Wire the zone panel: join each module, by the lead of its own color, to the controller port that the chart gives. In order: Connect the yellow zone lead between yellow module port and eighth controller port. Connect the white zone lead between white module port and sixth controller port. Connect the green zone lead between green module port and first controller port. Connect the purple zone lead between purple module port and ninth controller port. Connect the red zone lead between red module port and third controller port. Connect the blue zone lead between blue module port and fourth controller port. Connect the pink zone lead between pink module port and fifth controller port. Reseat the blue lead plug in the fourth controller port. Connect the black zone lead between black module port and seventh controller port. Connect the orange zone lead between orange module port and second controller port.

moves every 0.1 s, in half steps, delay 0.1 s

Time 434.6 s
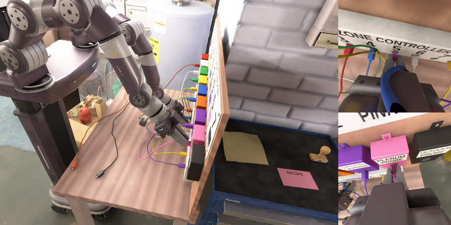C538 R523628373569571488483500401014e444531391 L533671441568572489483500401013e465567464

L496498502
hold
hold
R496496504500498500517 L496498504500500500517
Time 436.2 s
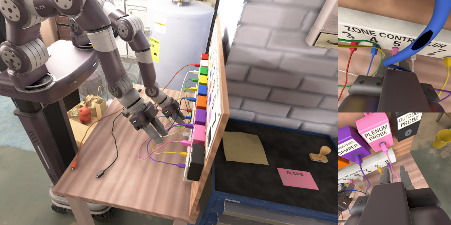C538 R500630376563571467453501412031e438526399 L528667442570571489483501401030e462562464

R452524501498538502500 L482486512496500500500
R456526501500538500500 L484488516494498500500
R458528499500538500500 L490492520492498502500
R462530499498536500500 L494494520492500502500
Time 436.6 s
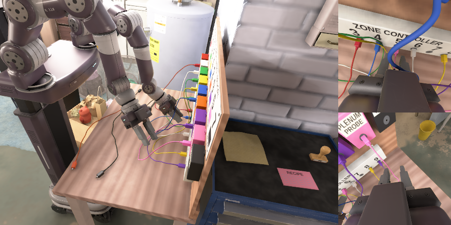C538 R491636376550571451430500429031e442529406 L525664445569571486484496401030e461559467

R464532499498536500500 L498496520492502502500
R464530497500536500500 L500498520492500502500
R464528497500536500500 L498500520492500502500
R464530499500536500500 L498500520492500502500
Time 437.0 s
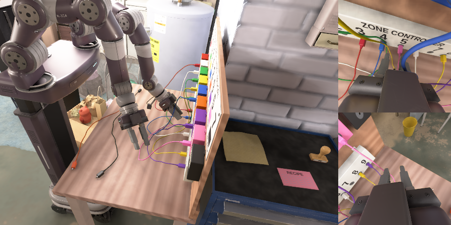C538 R483643375535571439413500451031e447536411 L525664449568571482484490402030e462558471

R464530499500536500500 L500500520492500502500
R462530499500536500500 L500500520492500502500
R460532499500536500500 L500498520492500500500
R454532499500536500500 L500498520492500500500
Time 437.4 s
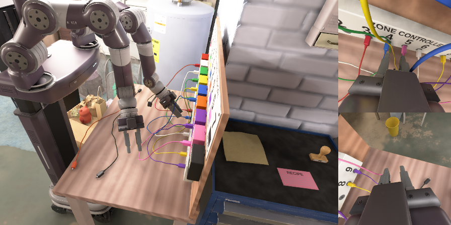C538 R475650375517571431403500476031e451542414 L525664453568570477484484403030e464558476

R450532499500536500500 L500498520492500502500
R446534501500536500500 L498498518492500502500
R442536503500538500500 L500500520492500502500
R434536505500536500500 L502502518492500502500
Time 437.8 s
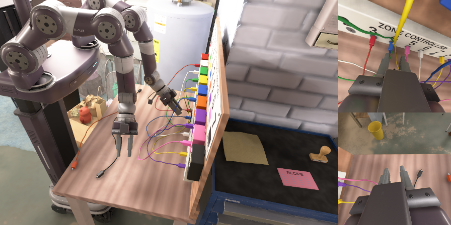C538 R464658375497571429400500504031e455550416 L525665458567569473484478404030e465558480

R430536505502536500500 L506504514492500502500
R428536505502536500500 L508506510
R426536507500536500500 L508506506498500500500
R436532505500530500500 L506506502
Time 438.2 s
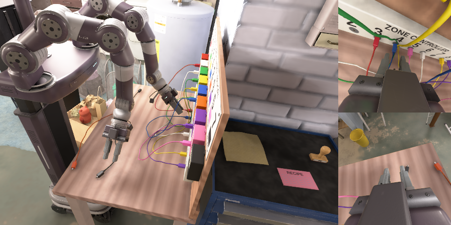C538 R448667377478571433405500531031e456558415 L527666460566569470485474405030e467560483

R452522503502522500500 L506504500
R470512504502514500500 L504502498
R488504502
hold
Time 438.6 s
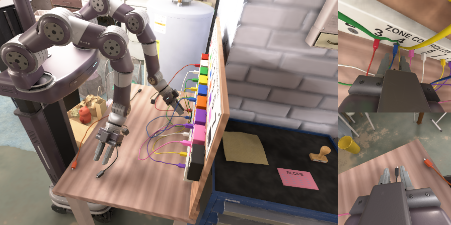C538 R442670377471571436409500542031e457561414 L528667460566569470485474405030e467562483

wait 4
R496498498 L496496500
hold
hold
hold
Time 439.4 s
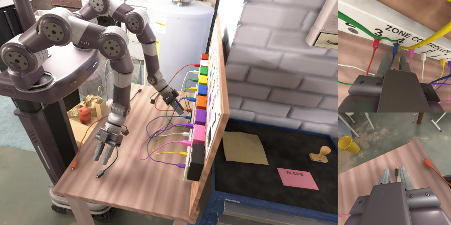C538 R442670377471571436409500542031e457561414 L528667460566569470485474405030e467561483

L512504496
L526512492498500498500
L526516490
L518516492
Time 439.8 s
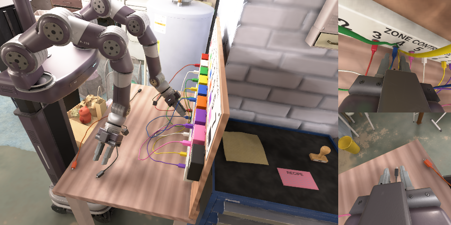C538 R442670377471571436409500542031e457561414 L532670458566568470484473405030e468565483

L508510494500500500500
hold
hold
L498496500500500500470
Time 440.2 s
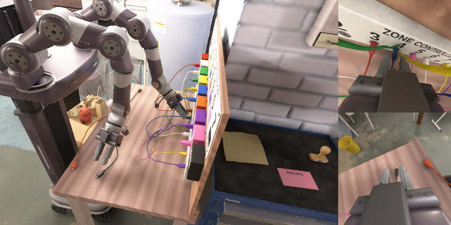C538 R442670377471571436409500542031e457561414 L533671457566568470484473405030e469567483

hold
hold
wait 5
L496498502
L486498504
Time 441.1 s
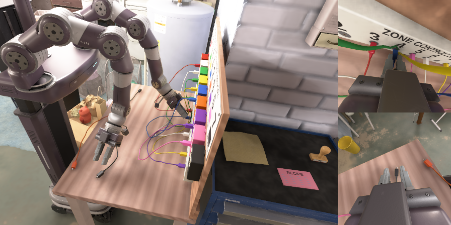C538 R442670377471571436409500542031e457561414 L533671457566569469484473405013e469567483

L474498506
L468498505
L470498504
L480500502
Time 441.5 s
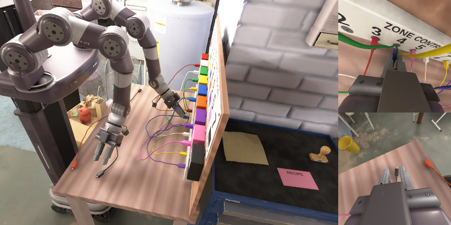C538 R442670377471571436409500542031e457561414 L528671458566568470485473405013e467565482

hold
hold
hold
hold
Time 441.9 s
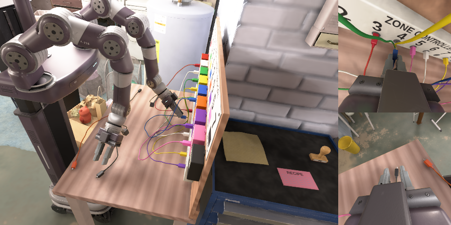C538 R442670377471571436409500542031e457561414 L527671458566568470484473405013e467565482

hold
hold
hold
hold
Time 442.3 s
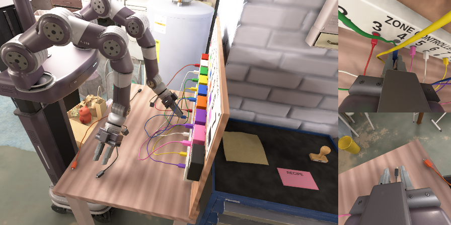C538 R442670377471571436409500542031e457561414 L527671458566568470484473405013e467565482

hold
hold
L500498514
L502498528
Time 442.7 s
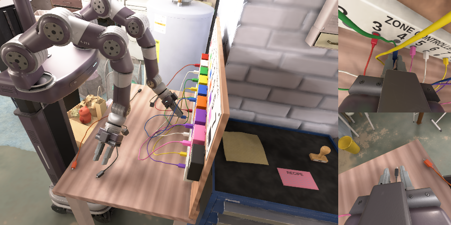C538 R442670377471571436409500542031e457561414 L527671459566568470484473405013e468565483

L503498532
L504498530
L502498520
hold
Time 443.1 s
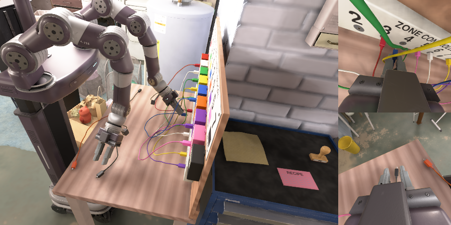C538 R442670377471571436409500542031e457561414 L528671465566569469484473405013e469565488

hold
hold
hold
hold
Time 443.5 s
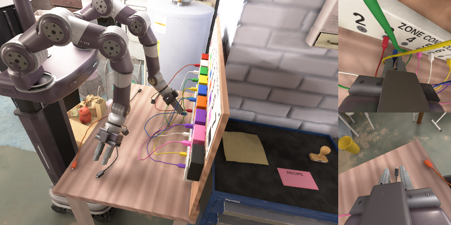C538 R442670377471571436409500542031e457561414 L528671465566569470484473405013e469565488

L508496494
L516496486
L514496478
L506496472
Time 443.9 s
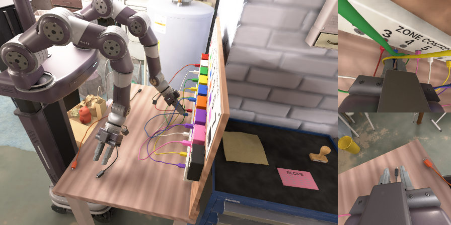C538 R442670377471571436409500542031e457561414 L531671463566569470485473405013e469566486

L498498470
L494498474
hold
L498496496
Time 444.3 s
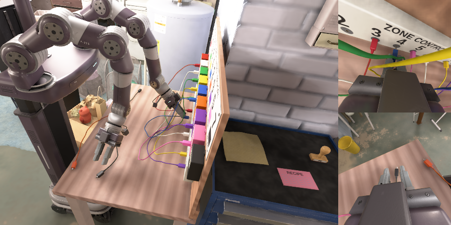C538 R442670377471571436409500542031e457561414 L531671458566569470485473405013e468566482

hold
hold
L498500502
hold
hold
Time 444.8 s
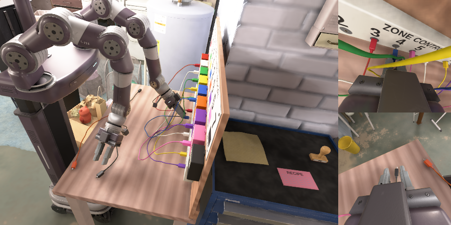C538 R442670377471571436409500542031e457561414 L531671458566569470484473405013e468566482

L500498500
L506498500
L510498498
L512498498
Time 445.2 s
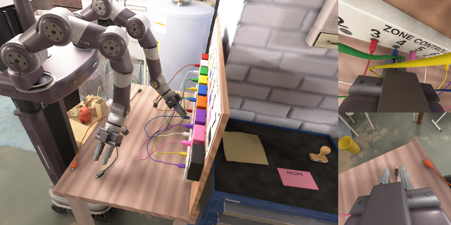C538 R442670377471571436409500542031e457561414 L532671458566569470484473405013e469567483

L516496498
L524496496
L532496495
L530498496
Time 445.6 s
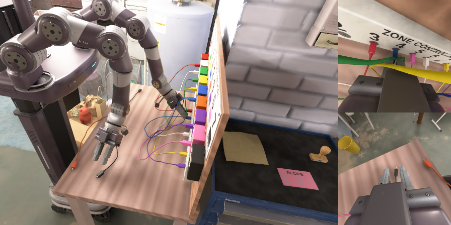C538 R441670377471571436409500542031e457561414 L534671457565570469484473405013e469568483

L528498496
hold
L528498496
hold
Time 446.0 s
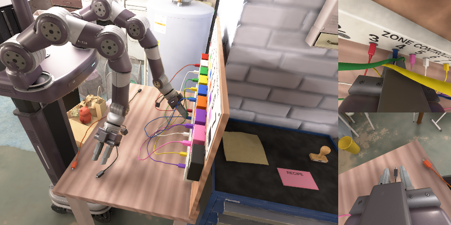C538 R441670377471571436409500542031e457561414 L534671457564570469484473405013e470568483

hold
L516498498
L506498500
L500500500
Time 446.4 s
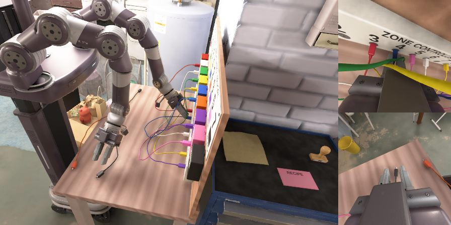C538 R442670377471571436409500542031e457561414 L534671457566569469484473405013e469567483

L496500500
L496500500
hold
hold
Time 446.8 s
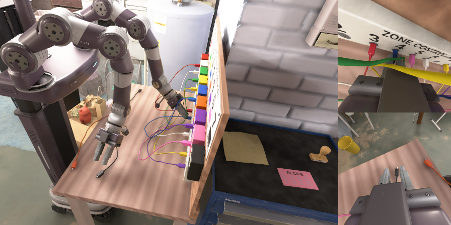C538 R442670377471571436409500542031e457561414 L534671457567568470485473405013e469567482

hold
L496498502500500500517
hold
hold
L498498500
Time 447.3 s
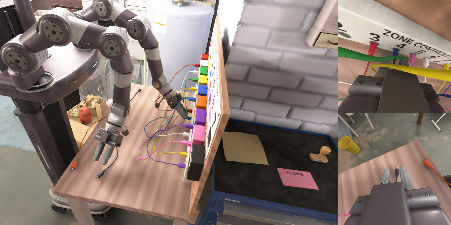C538 R442670377471571436409500542031e457561414 L534671457567568470485473405030e469567483

L490490500
L476478502
L454466509500498500500
L430458517502496498500
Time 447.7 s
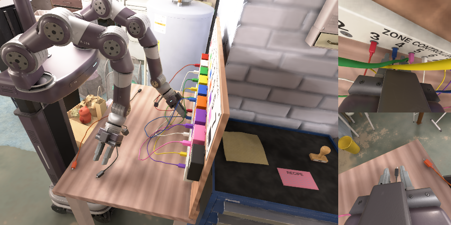C538 R442670377471571436409500542031e457561414 L530668458567568470485473405030e467562483

L412460523502490498500
L404468528504486500500
L399478534504484500500
L397482540506482500500
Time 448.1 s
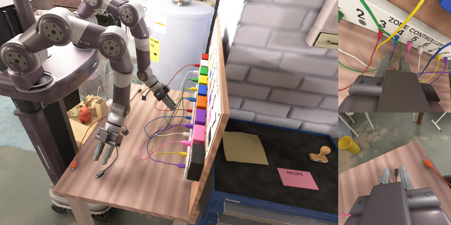C538 R442670377471571436409500542031e457561414 L511660463569568477492475403030e459551481

L407488548508476500500
L423494559508468500500
L443502567508464500500
L463508571510462502500
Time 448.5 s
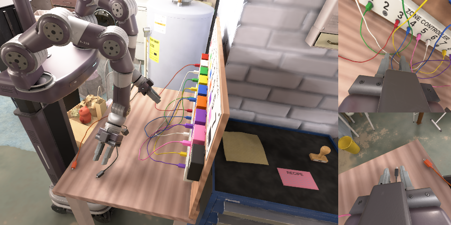C538 R442670377471571436409500542031e457561414 L493658475572569494511480403030e453549477

L477512572510462502500
L481512570510462502500
L481512570510462504500
L479512572510462504500
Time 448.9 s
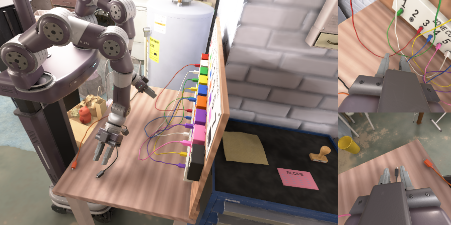C538 R442670377471571436409500542031e457561414 L488660490569570519538487408030e454551476

L479512572510462504500
L479512570508462504500
L475512570508460506500
L471512570506460506500
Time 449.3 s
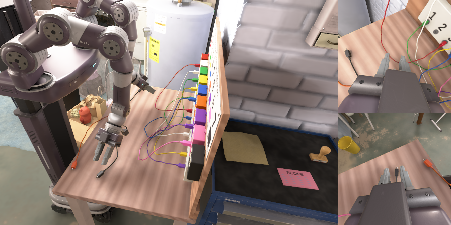C538 R442670377471571436409500542031e457561414 L483663505558571541562495422030e457554479

L465514569506462504500
L461514569504462504500
L455514567502460504500
L449514565502460502500
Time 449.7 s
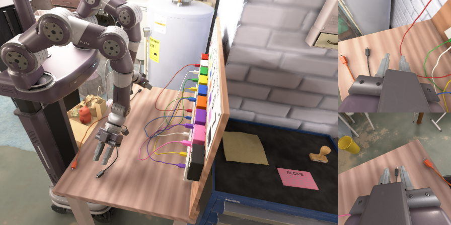C538 R442670377471571436409500542031e457561414 L476666520541571557582499442030e461557485

L445514565502462502500
L443514563502462500500
L449512553500466500500
L461510539500476500500
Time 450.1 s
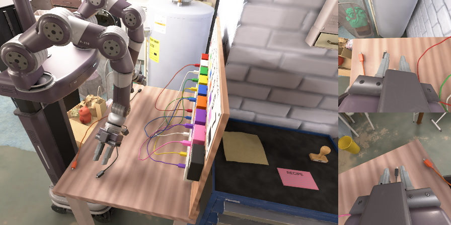C538 R442670377471571436409500542031e457561414 L465670534522571567595501468030e463561494

L476506524500486500500
L488500510
L496498502500498500500
hold
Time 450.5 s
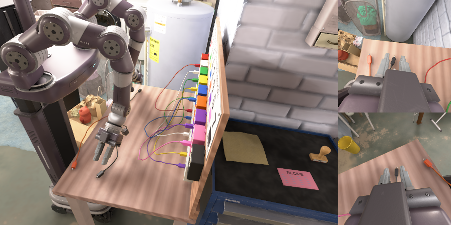C538 R442670377471571436409500542031e457561414 L460671538516571569597501476030e463562497

hold
hold
R496512498 L498510500502504500500
R496526498 L500522500502510500500
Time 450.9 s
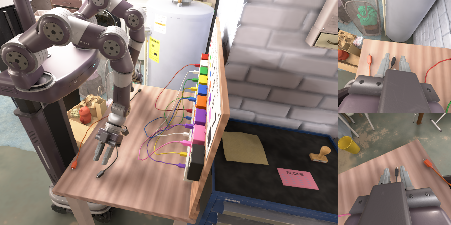C538 R442671377471571436409500542031e457562414 L461672538517571569597501475030e464563497

R494540496 L502536498500516500500
R494550496 L502546498500520500500
R496548498 L498548498500516500500
R496540498 L498542498500510498500
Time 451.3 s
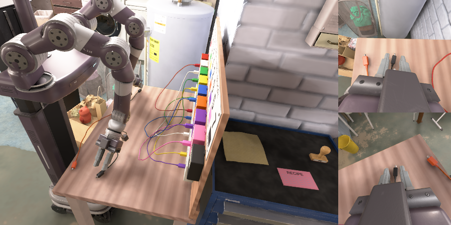C538 R441681376470571436409500542031e458572413 L461681538525570567593502464030e463573498

R498532498 L498534498
R498526500 L498526500
L498512500
R498502500
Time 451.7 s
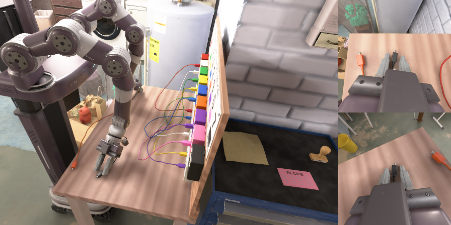C538 R441687376471571436409500542031e458577413 L461687538526570566593501462030e463580498

hold
R498500500500500500470 L498498498500500500470
hold
hold
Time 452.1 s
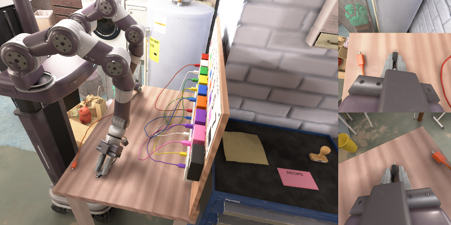C538 R441687376471571436409500542014e458577413 L461687538526570566593501462014e463580498

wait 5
L500500500
hold
hold
R502480504500496500500 L498482496498502500500
R504460508500490500500 L498464488498506500500
R512438508498482500500 L498444470500514500500
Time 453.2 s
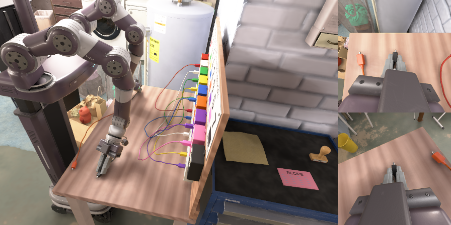C538 R442684377472571435408500539014e458573415 L461685537527571565592501461013e463576497

R522426504498474500500 L503436450500520498500
R532434493500468502500 L511448426500524500500
R538450483500466502500 L520468406500528500500
R544458479498466500500 L526480398500530500500
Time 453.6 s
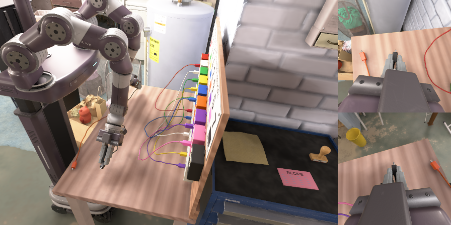C538 R447670377486571431402500519014e455560416 L463673524537571560585500447013e458565480

R544460481498464500500 L528482398500530500500
R542460483500464500500 L528482398500530500500
R542458483500464498500 L526482398500530500500
R542460481500464498500 L526482398500530500500
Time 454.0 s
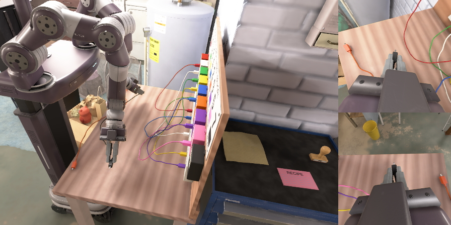C538 R457662372505571430400500492014e452551413 L469670502550570551571501429013e450560463

R542460481500464500500 L526482398498530500500
R542458483498466500500 L526482398498532500500
R542458483498466500500 L524482396500532500500
R538460483500464500500 L522482396500530500500
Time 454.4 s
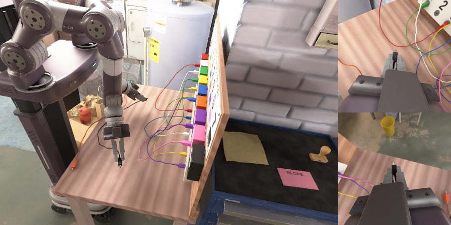C538 R467653368524571433406499466014e448543406 L475666480560571538552501415013e442555453

R538460483500464498500 L520482396498530500500
R536462485500464498500 L520482396498530500500
R534462485500466500500 L518482398500530500500
R534460485500466500500 L516482400500532500500
